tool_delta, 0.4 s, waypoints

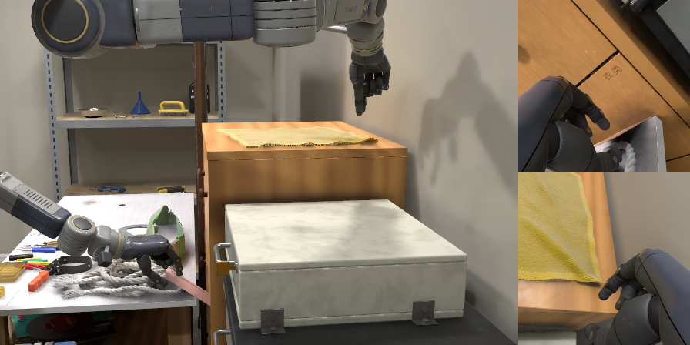R 217 94 1202, 1 100 4, 31 -5 95, 17, tips 15 24 124, 15 69 125, 6 43 74, -10 40 66, -22 39 60. L -205 488 1242, 43 86 27, -81 50 -30, 12, tips 15 -27 124, 15 -66 126, 6 -43 74, -9 -40 66, -21 -39 59. Camera 1236, 0 19 98, 100 0 0

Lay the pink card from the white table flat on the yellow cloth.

R500499500500500500501t500500500i500500500m500500500r500500500l500500500 L504496512500500500499t500500500i500500500m500500500r500500500l499500500
